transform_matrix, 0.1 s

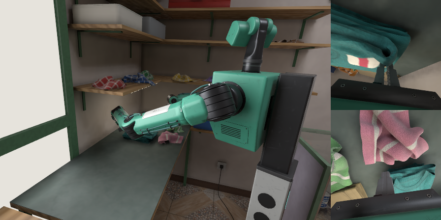R 650 -135 887, 16 23 -96, -45 88 14, 0. L 820 52 868, 24 -62 -75, 87 48 -11, 8. Base. Camera -196 840 1387, 62 -73 -28, -75 -66 5
right matrix: -0.878 -0.452 0.156 0.650 -0.413 0.881 0.229 -0.135 -0.242 0.137 -0.961 0.887; gripper: 0.000
left matrix: -0.423 0.873 0.244 0.820 0.623 0.476 -0.621 0.052 -0.658 -0.111 -0.745 0.868; gripper: 0.008
base: 0.000 0.000 0.000

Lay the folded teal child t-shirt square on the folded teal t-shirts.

right matrix: -0.878 -0.452 0.156 0.650 -0.413 0.881 0.230 -0.135 -0.242 0.137 -0.961 0.887
left matrix: -0.423 0.872 0.244 0.825 0.623 0.476 -0.620 0.054 -0.657 -0.111 -0.745 0.868
